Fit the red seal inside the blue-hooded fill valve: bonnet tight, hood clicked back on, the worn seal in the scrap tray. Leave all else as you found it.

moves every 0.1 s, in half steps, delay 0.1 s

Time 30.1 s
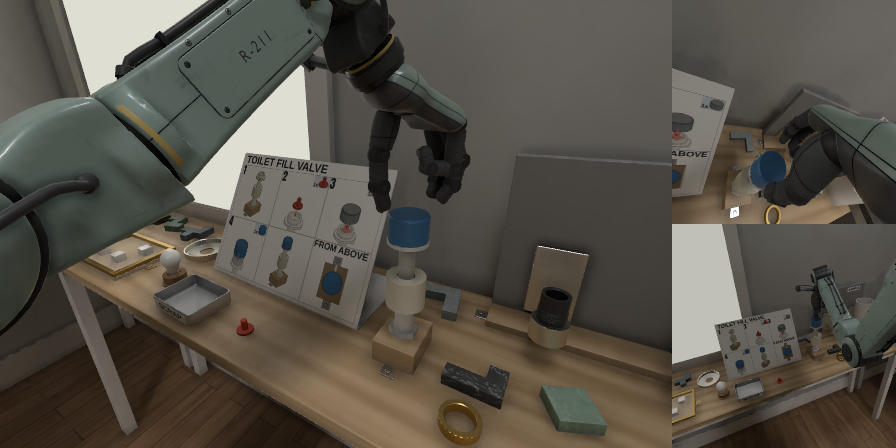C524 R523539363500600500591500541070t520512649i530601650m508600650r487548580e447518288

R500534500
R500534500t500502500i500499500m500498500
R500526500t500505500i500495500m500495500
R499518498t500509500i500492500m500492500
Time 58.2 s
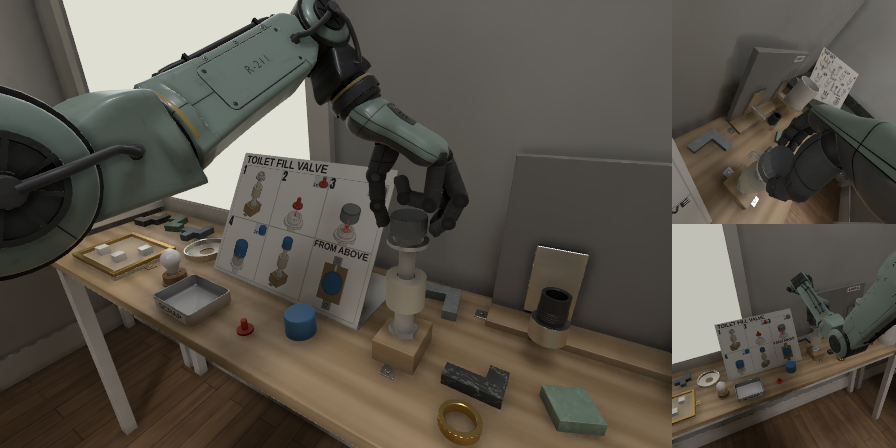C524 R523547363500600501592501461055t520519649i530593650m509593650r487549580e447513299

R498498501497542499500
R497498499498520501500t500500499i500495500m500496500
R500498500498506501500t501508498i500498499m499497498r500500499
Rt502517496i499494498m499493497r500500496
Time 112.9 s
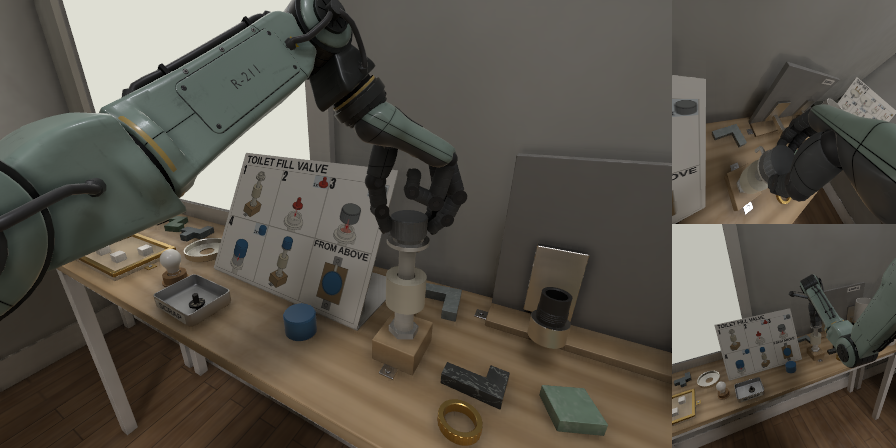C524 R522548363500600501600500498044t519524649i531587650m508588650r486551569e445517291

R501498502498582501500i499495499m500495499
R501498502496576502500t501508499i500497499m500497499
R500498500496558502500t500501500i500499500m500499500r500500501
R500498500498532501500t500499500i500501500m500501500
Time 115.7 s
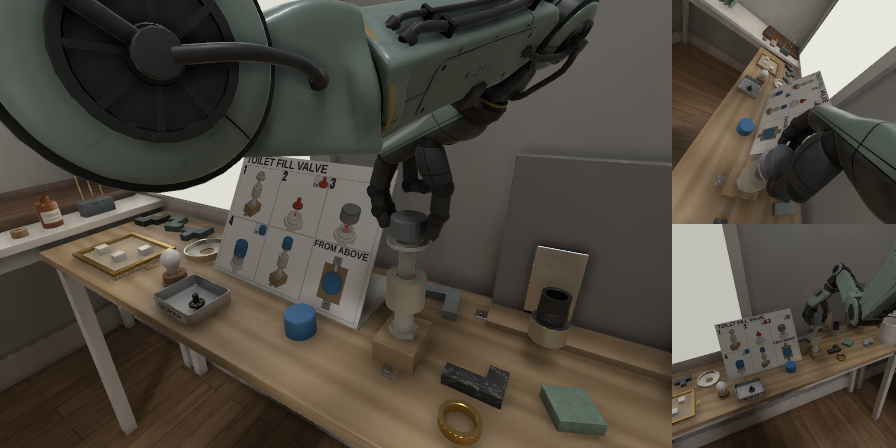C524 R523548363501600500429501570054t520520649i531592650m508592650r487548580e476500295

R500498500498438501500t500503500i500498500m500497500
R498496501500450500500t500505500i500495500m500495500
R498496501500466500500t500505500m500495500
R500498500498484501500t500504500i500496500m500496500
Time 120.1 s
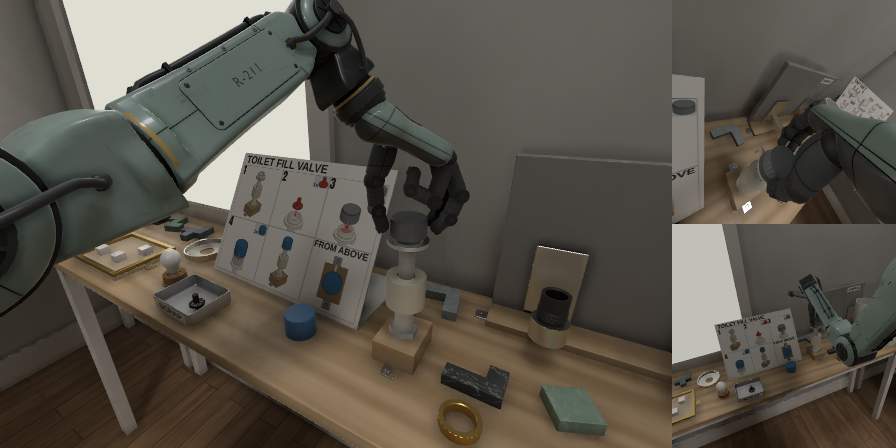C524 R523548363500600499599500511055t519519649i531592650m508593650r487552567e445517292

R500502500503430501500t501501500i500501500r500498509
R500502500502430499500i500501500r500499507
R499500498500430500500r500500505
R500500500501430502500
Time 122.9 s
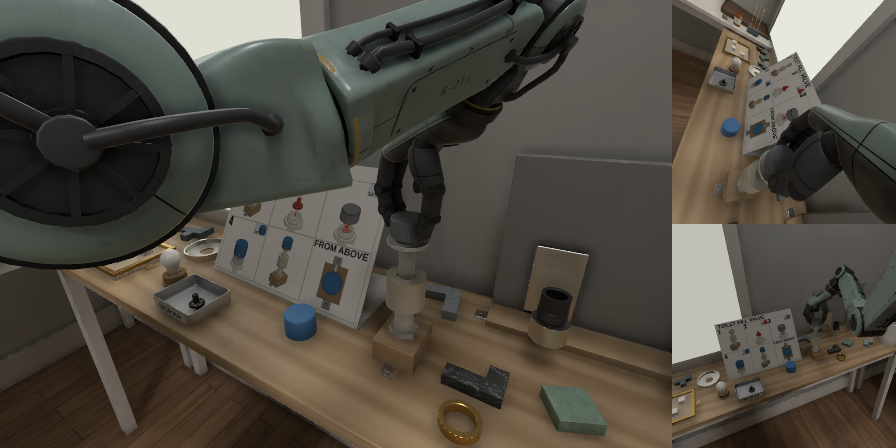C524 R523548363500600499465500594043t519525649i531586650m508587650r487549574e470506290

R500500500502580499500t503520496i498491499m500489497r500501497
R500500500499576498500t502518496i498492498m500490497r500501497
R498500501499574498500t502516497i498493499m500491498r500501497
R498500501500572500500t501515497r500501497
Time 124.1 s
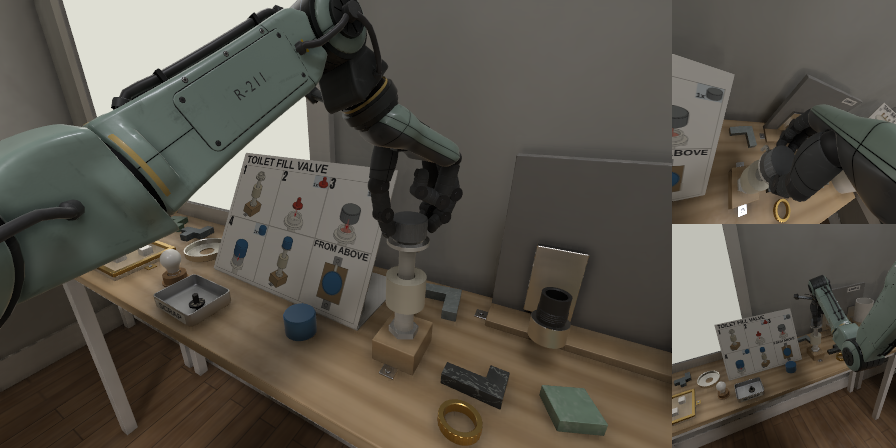C524 R522548364500600501596500527043t516524649i531586650m508587650r487551568e444519286

R500498500500576500500t507515497m499492498
R500498500500570500500t510515498
R499498503498554501500
R501498506498536501500t514514498m500495499
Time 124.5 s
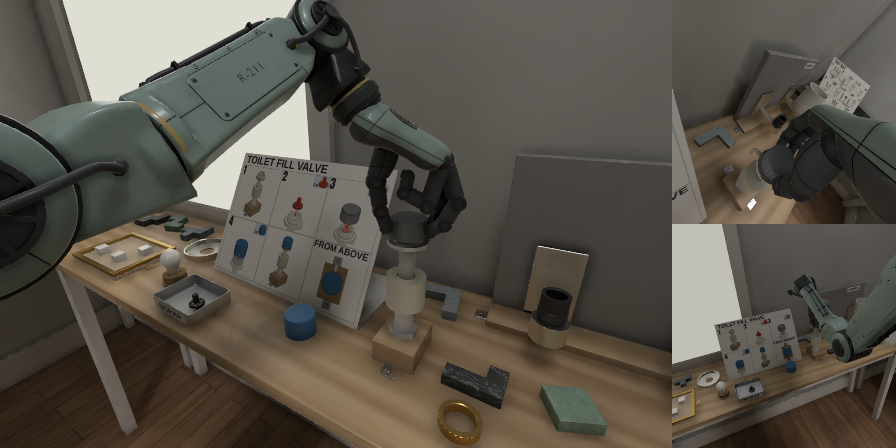C524 R523548362500600500597500475041t512525648i532587650m508584649r487551568e446515295

Rt514513498i498494498m500497499
Rt514512499m500499500
Rt513511499
Rt514511499i498493499m500498500
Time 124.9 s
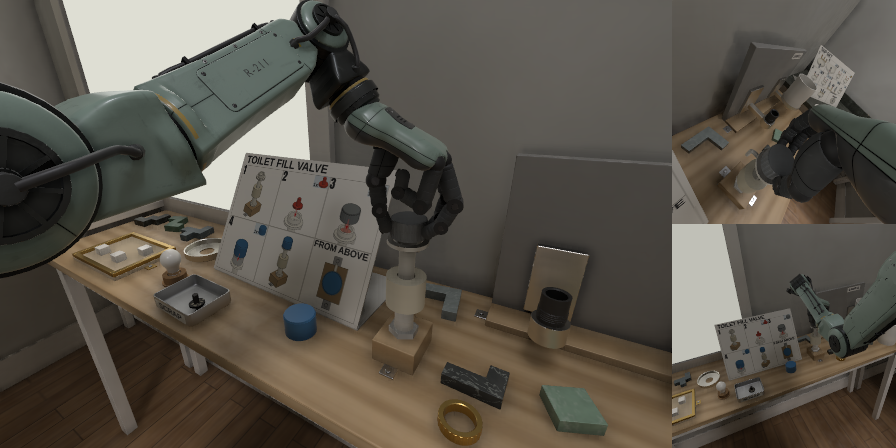C524 R522548362500600499594500465041t512525648i531587650m508584649r487551568e447513299

Rt508506500i499496500m500499500
R502498510503498501500t501501500i500499500m500499500
Rt500499500i501500500m500501500
Ri501501500
R501496506t502500500m500501500
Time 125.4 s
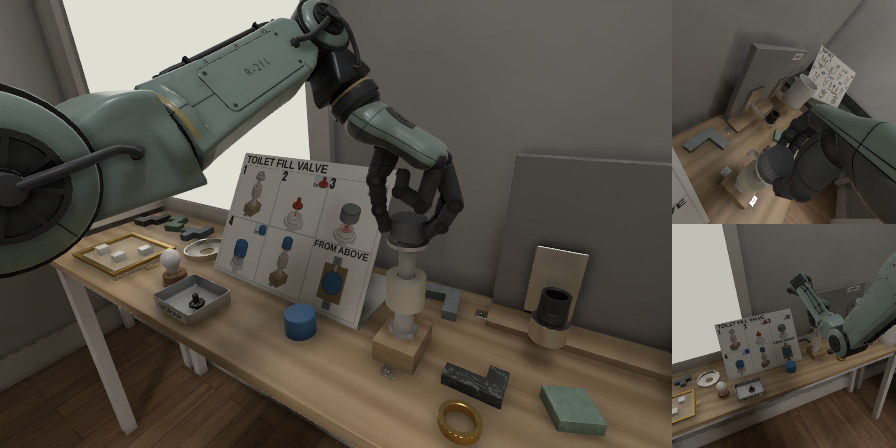C524 R522548363500600500594500466043t510524648i531588650m507584650r487551568e447513299

R500492504t502500500i500502500m500501500
R499480503t502497500i500504500m500504499
R499464503500500500500t505492500i500508500m500510499r500498505
R493454503t506489500i500511500m501515499r500497508
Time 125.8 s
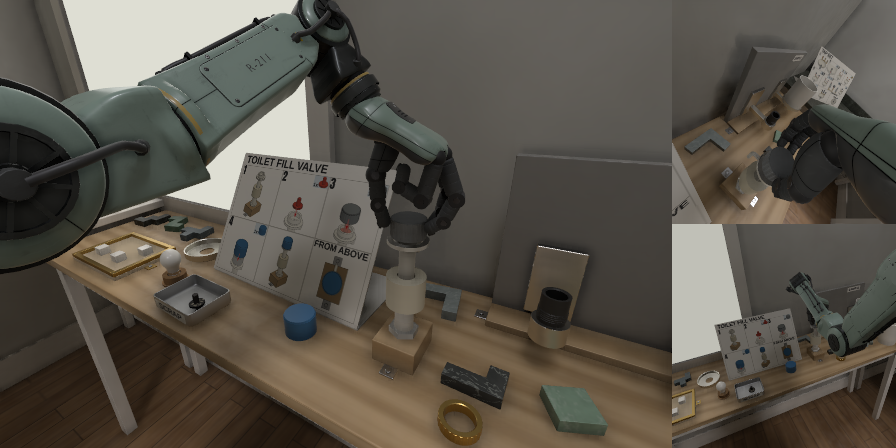C524 R523546363500600500594500466048t512522648i531590650m507588650r487551568e448512300

R479454507t506491500i500509500m501512500r500497508
R462464512t503496501m500505501r500499507
R438478518498496501500i500501500m500500501
R423496523498494501500
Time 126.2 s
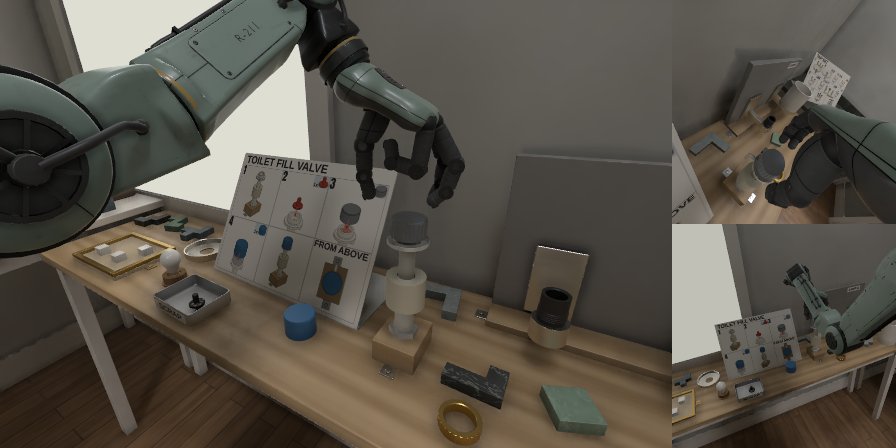C524 R518536365501600501594500466071t518511648i531601650m508602649r487548577e447511302

R419514524t501500500r500500501
R425536524r500500501
R437560521
R451578517501504502500
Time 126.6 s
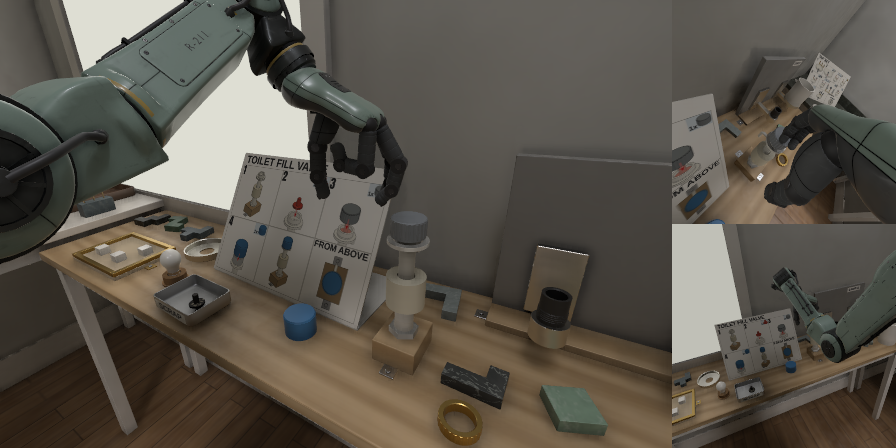C524 R501539370501600500595499468070t519511649i531601650m508601650r487548579e439513302

R458588514501508502500
R461594510501508502500
R462594512500508500500
R462594512500508500500
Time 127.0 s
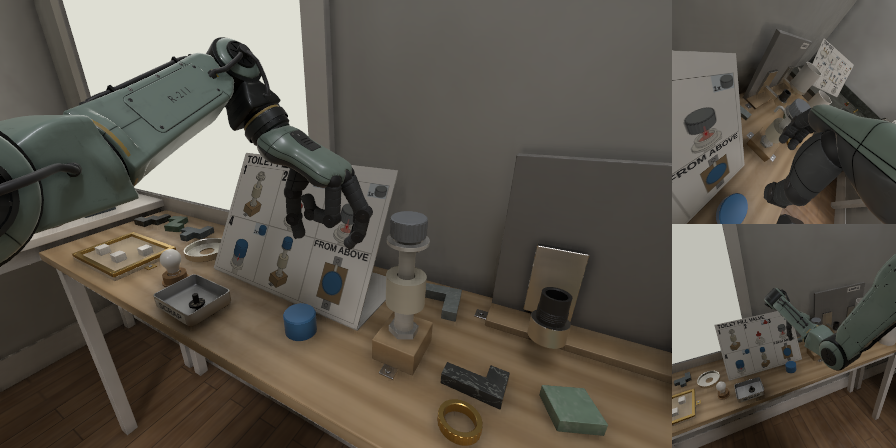C524 R491558373500600500593500464071t519511649i531601650m508601650r487548580e434515300

R462594512501508502500
R464588511503508501500
R467578510502508499500
R473562507500506500500
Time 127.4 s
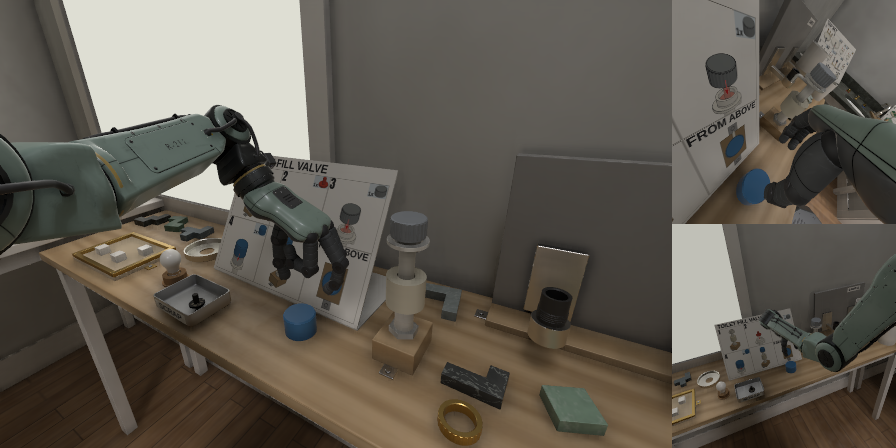C524 R483579376500600500591500458071t519511649i531601650m508601650r487548580e431515302

R482542503501504502500
R490522502
hold
R500500500
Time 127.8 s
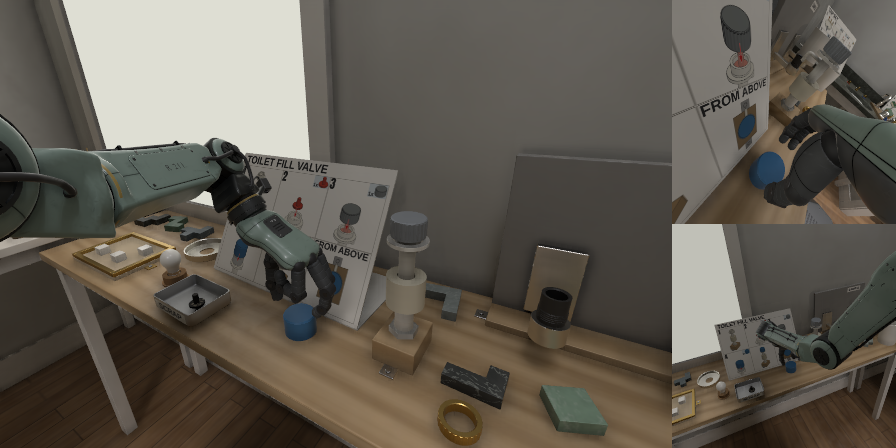C524 R478589377500600500589500454071t519511649i531601650m508601650r487548580e431513305

hold
hold
R501508502
R499520503
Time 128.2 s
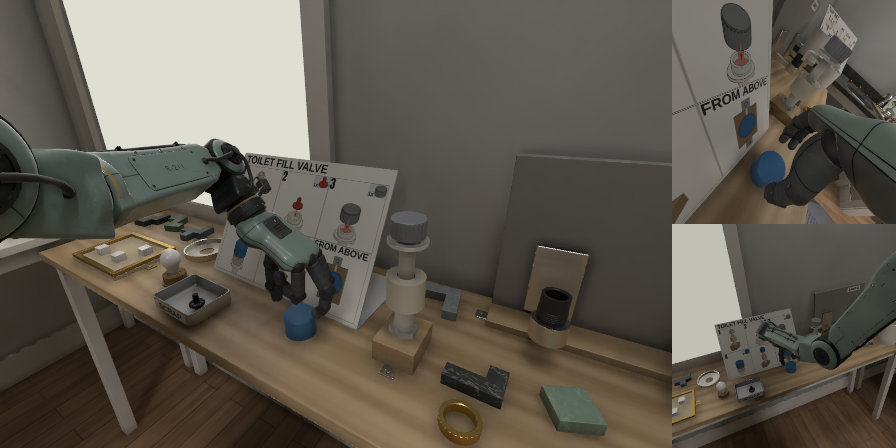C524 R478589377500600500589500455071t519511649i531601650m508601650r487548580e431513305

R499534503
R499542503t500501500i500498500m500498500
R500536500t500505500i500495500m500495500
R500522500t500508500i500492500m500491500
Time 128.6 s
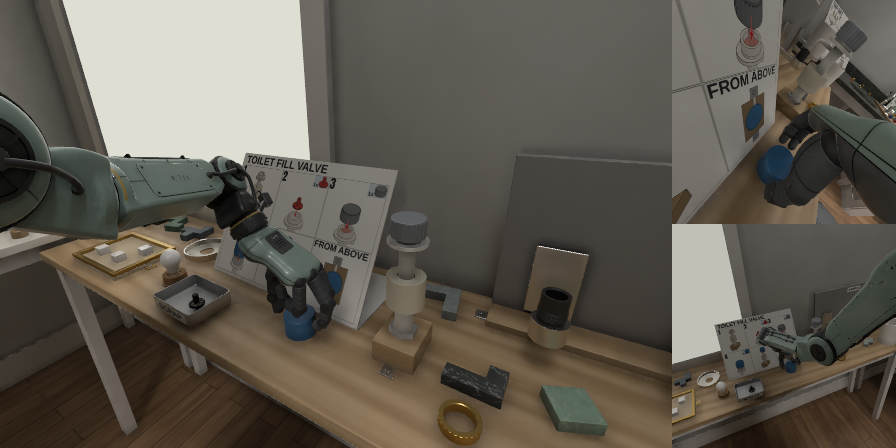C524 R478597378500600500589500455069t519512649i531600650m508600650r487548580e431511308

R499510498t500511500i500490500m500494500
Rt500504500i500495500m500495500
R500500500t500498500i499499500m500499500
Rt501511498i499494499m500493498r500500499
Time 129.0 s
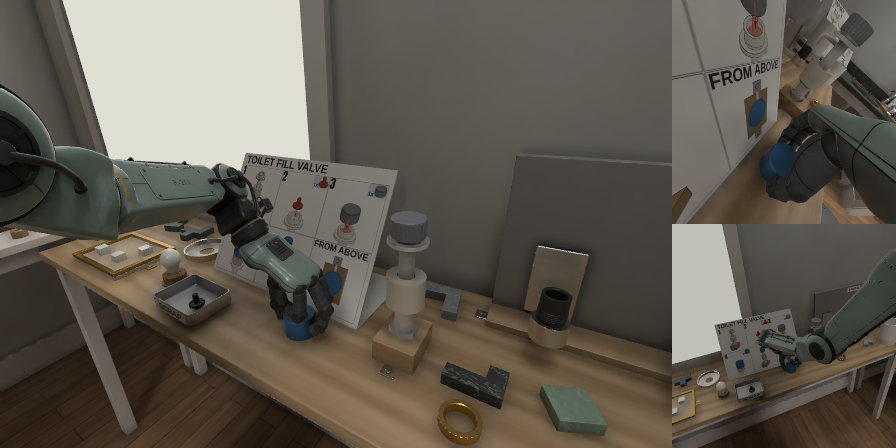C524 R478599377500600500589500455055t519518649i531593650m508593650r487548580e431511309

Rt502527495i498487498m500487497r500500496
R500494500500498500500t503537491i499482497m499483495
R500486500500496500500t502534492i499483497r500500496
R502474499500492500500i499482497m499483496r500500497
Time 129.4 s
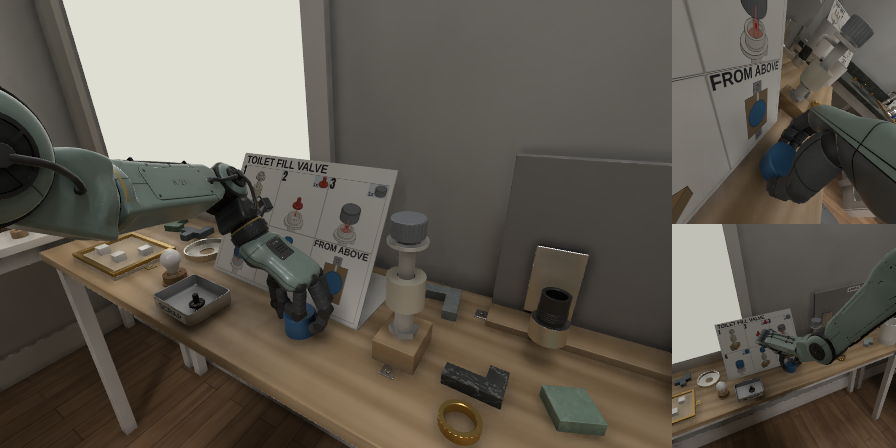C524 R478598378500600500590500456051t520521648i531591650m508591650r487548576e431511309

R504460498500488500500t502530493i498484497m500484496r500500497
R509444496500484500500t502527495i498486498m500486497r500500497
R517432493500484500500t502523496i499488498m500489497r500501497
R526420491500482500500t501520496i499489498m500490497r500501497
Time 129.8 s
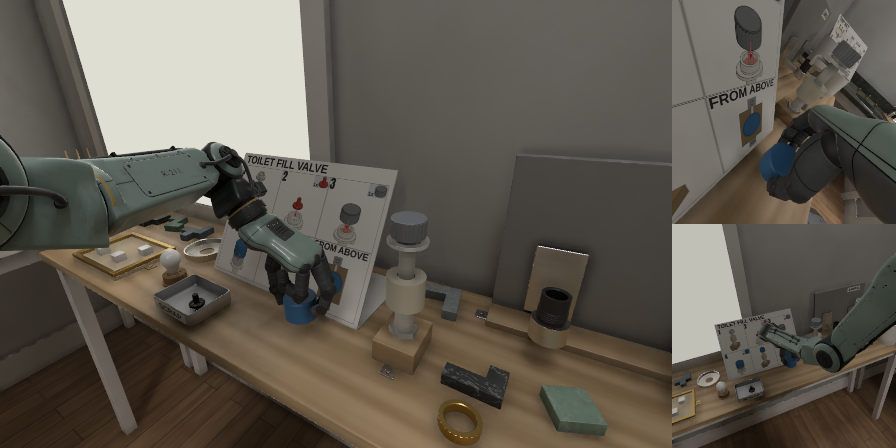C524 R480588377500600500594500465051t519520649i531591650m508590650r487548572e430515303

R535414489499482498500t501517497i499491499m500491498r500501497
R538410488499482498500t501516498m500492498r500501497
R540408487500482500500t501516498i499492499
R540408487500482500500t501517498i499491499r500502499
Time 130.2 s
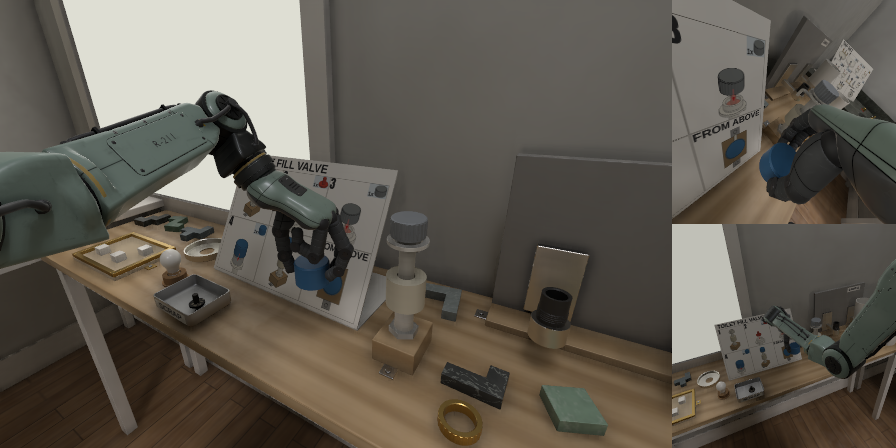C524 R487569375500600500598500478052t519519649i531591650m508590650r487550568e431518295

R540408487498482501500t501518497
R540408487498482501500
R543410488499482498500
R550422485499482498500
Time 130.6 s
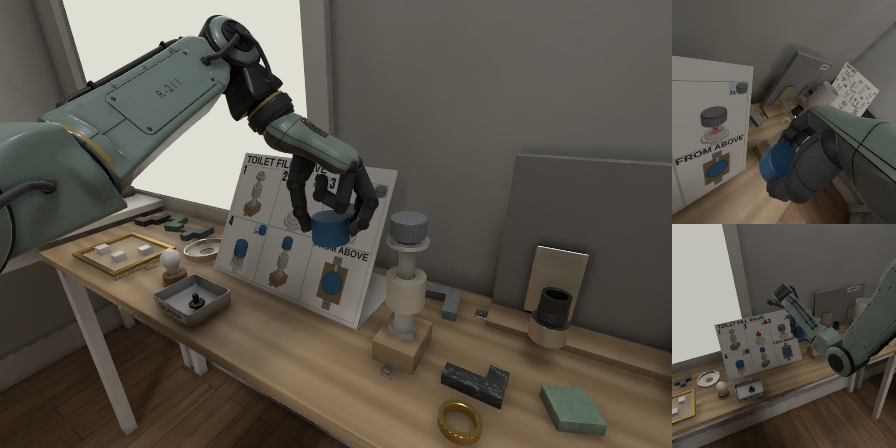C524 R496548372499600500600501492052t519519649i531591650m508590650r487552568e434518294

R559434481500482500500
R573450477500482500500
R580464474500484500500
R577480476500484500500
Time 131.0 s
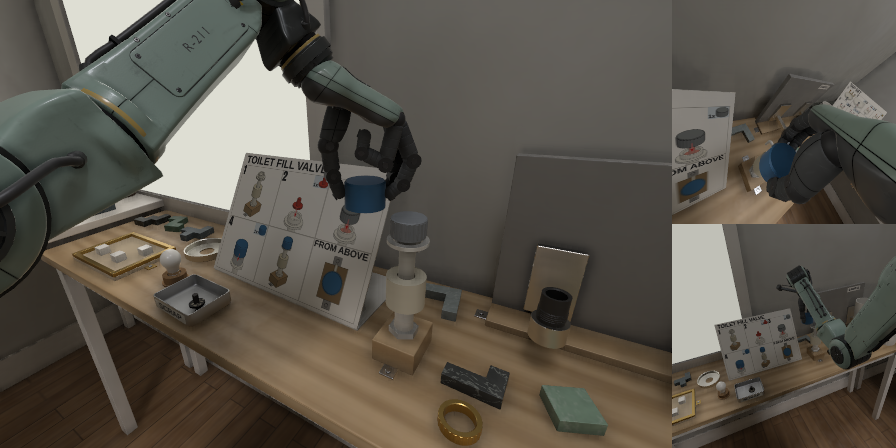C524 R510535367500600500600500506052t519519649i531591650m508590650r487552568e441517295

R563494479499482498500
R542510486499484498500
R523518492502486499500
R507518497502490499500
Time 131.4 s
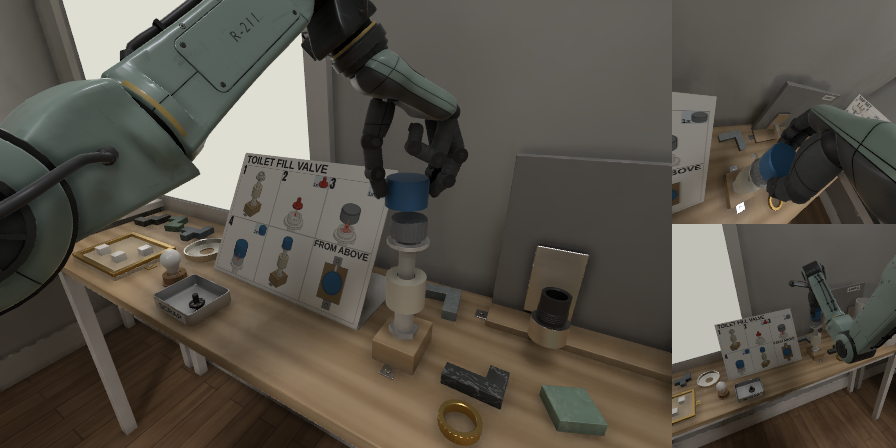C524 R522535364499600500598501519052t519520649i531591650m508590650r487552568e447516293

R501512497
R500506500499498498500
hold
hold
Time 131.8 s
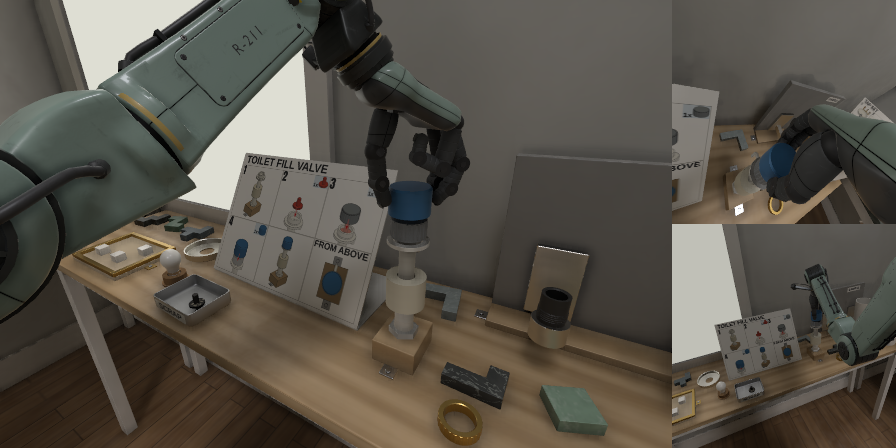C524 R522537363500600500597500523052t519519649i531591650m508590650r487552568e446517291

hold
R500500500
R500504500
R502508499
R502514499
R500522500
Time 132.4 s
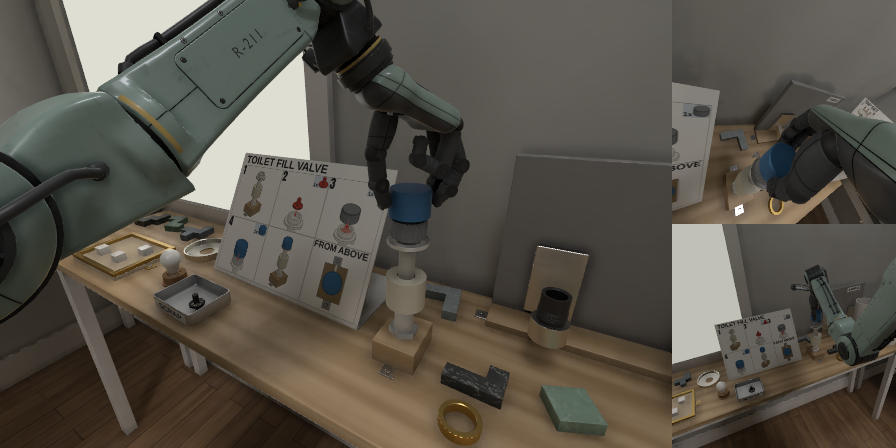C524 R523538363500600500597500522052t519520649i531591650m508590650r487552568e446517290

R500530500
R500536500
R500534500
R500528500
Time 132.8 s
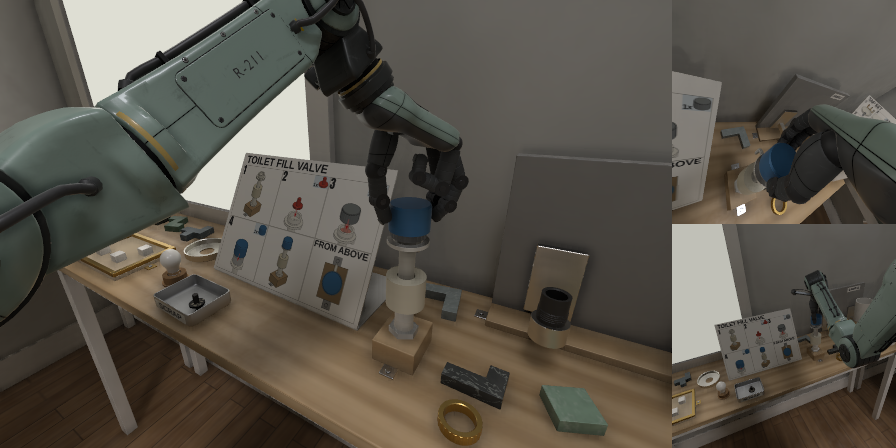C524 R523545363500600499597500522052t519519649i531591650m508590650r487552568e445518289

R500520500
R499518498
R500522500t501520497i500491498m500491498
Rt501521497i500490498
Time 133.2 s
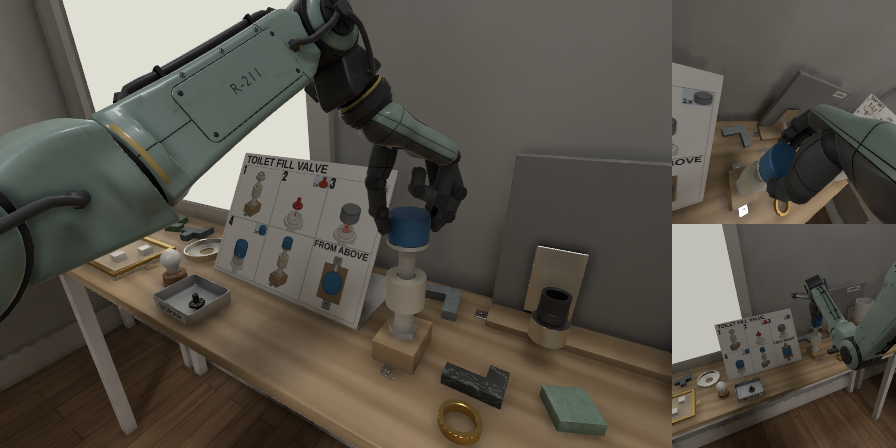C524 R523548363501600500597499522052t519519648i531590650m508590650r487552568e444518288

Rt501523496m500491498
Rt502525496i499490498m500490498
hold
Ri499489498
R500512500
R500506500
R500500500t502526495
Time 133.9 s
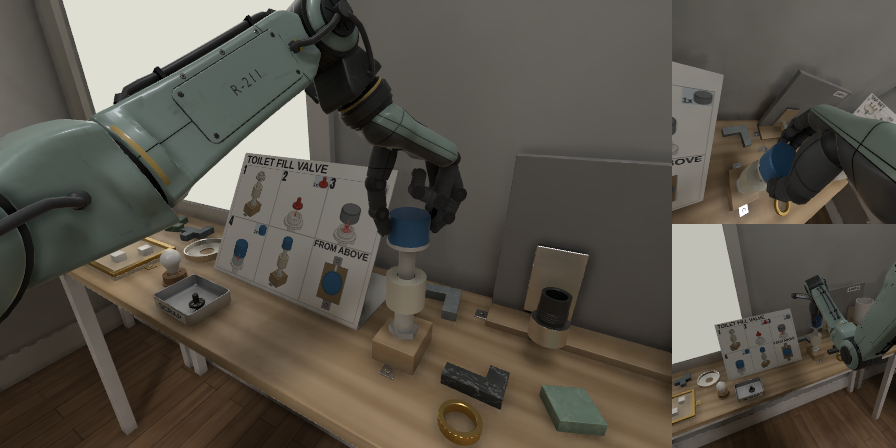C524 R523548363500600500597500522052t519519648i531590649m508590649r487552568e444518288

R500496500
R500496500t502524496
hold
R500496500
Rt502522497i499490499
Rt501517498i499492499m500493498
R500498500t500506500i500497500m500497500
Rt500499500i500500499m500501500
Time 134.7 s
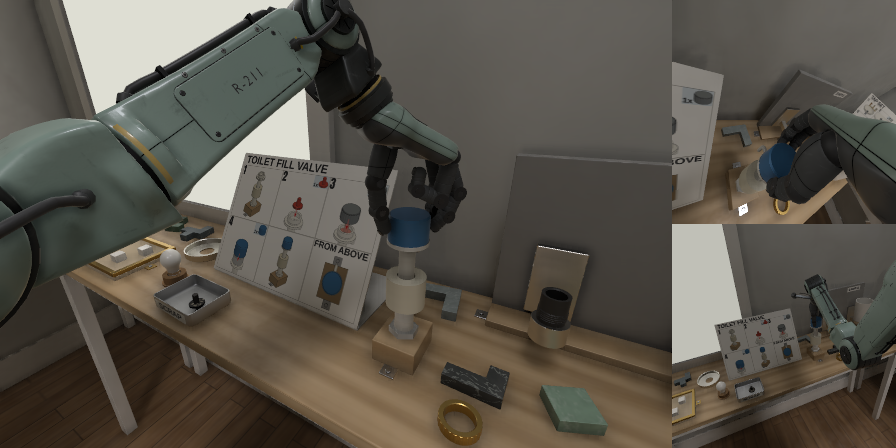C524 R523547363500600500597500522054t519518649i531591650m508591650r487552568e444518288

R500500500i500501500
hold
Rt500500499i500501500m500501500
R500498500t500498500i500503500m500503500
R500492500t500494500i500506500m500509500r500499503
R500482500t500491500i500510500m500511500r500498507
R500466500t500491500i499511500m500511500r500497508
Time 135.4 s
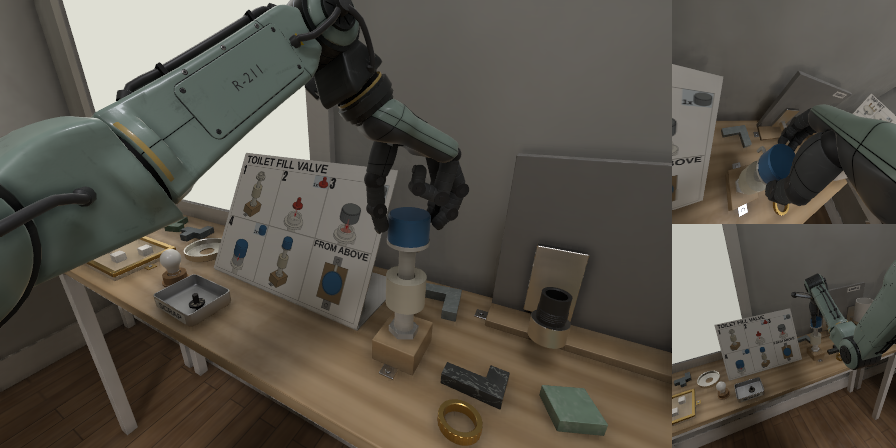C524 R523546363500600500597500522064t519513649i531596650m508597650r487551569e445518288

R497450499r500498507
R492440492500494500500t501498500r500499505
R485438485500488500500
R480446478501482502500r500500502
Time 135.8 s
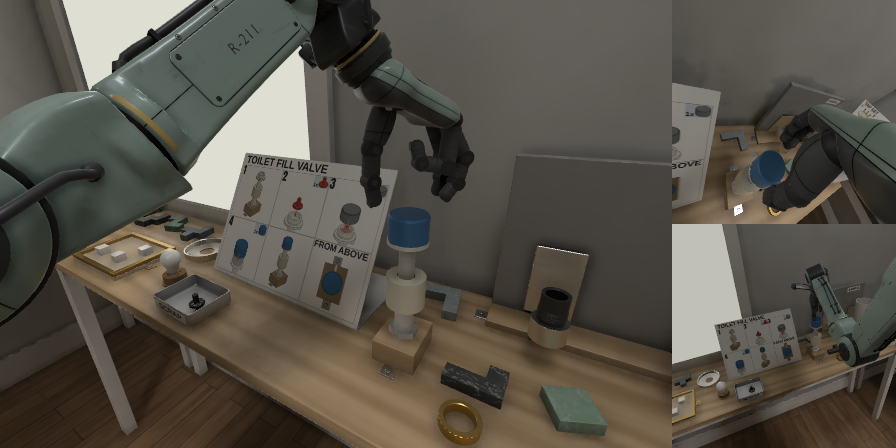C524 R522535362501600500597499525080t519506649i531605650m508606650r487548578e446517290

R476458475499480503500
R480474478498484501500
R487486486500488500500
R495494493
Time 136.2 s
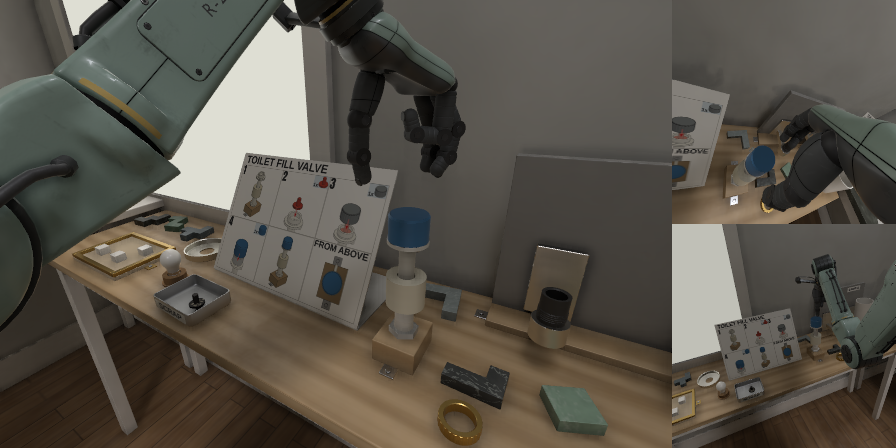C524 R517527358501600500593499538080t520507649i530605650m508606650r487548579e446518288

hold
R500500500
hold
hold
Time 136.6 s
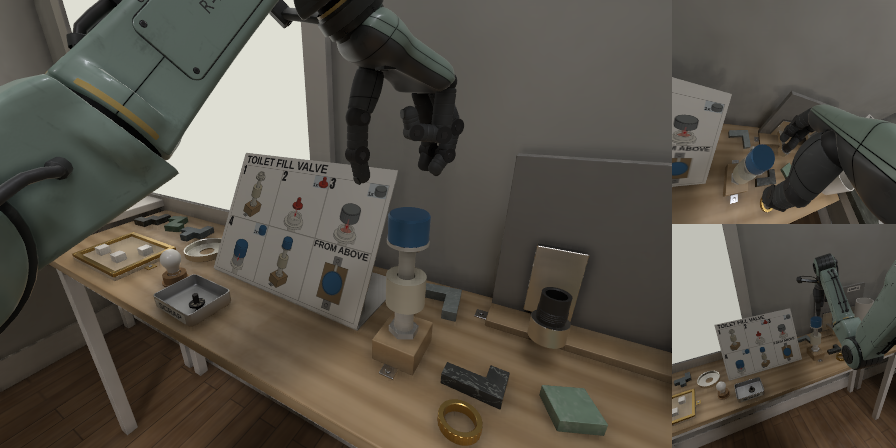C524 R517526357500600500592500539080t520507649i530605650m508606650r487548579e445518287

hold
hold
hold
hold
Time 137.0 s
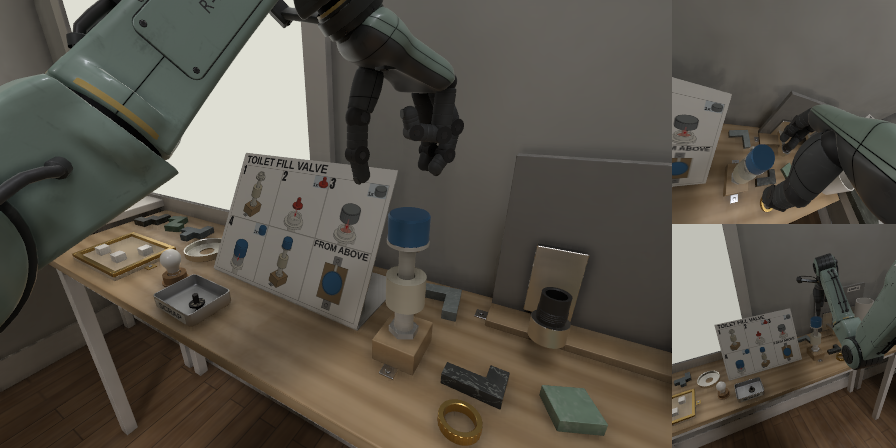C524 R517526357500600500592500539080t520507649i530605650m508606650r487548579e445518287

done
